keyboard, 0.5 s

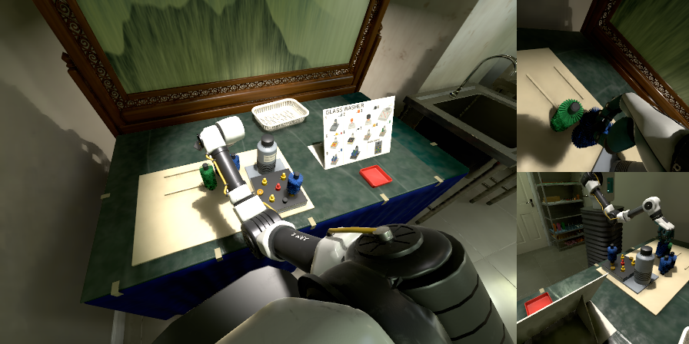R -151 550 546, 0 100 0, -56 0 83, 13, tips 15 32 124, 23 60 126, 6 59 125, -10 42 56, -22 42 51. Base. Head -32 49. Camera 745, 0 76 65, 100 -1 0

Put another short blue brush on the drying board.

> f51 x13
